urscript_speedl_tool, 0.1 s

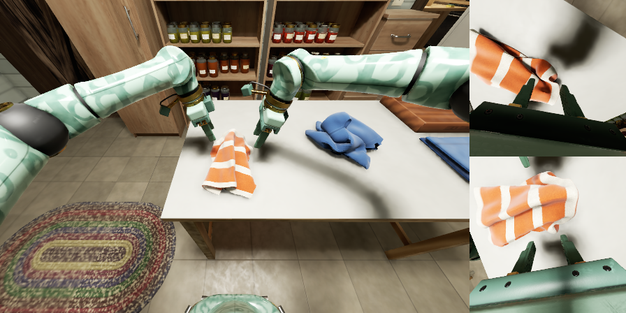R 75 342 381, -27 96 2, 5 -1 100, 50. L -80 341 411, 28 96 3, -18 2 98, 50. Base. Head 0 49. Camera 427, 0 75 66, 100 0 0

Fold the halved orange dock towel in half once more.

speedl(in_tool([0.012, -0.002, 0.041, -0.09, 0.09, 0.49]), a=5) # right
rq_move(139) # right
speedl(in_tool([-0.005, 0.004, 0.041, 0.12, -0.09, 0.40]), a=5) # left
rq_move(138) # left
set_base([0.000, 0.000, 0.00])
set_head([0.00, 0.00])
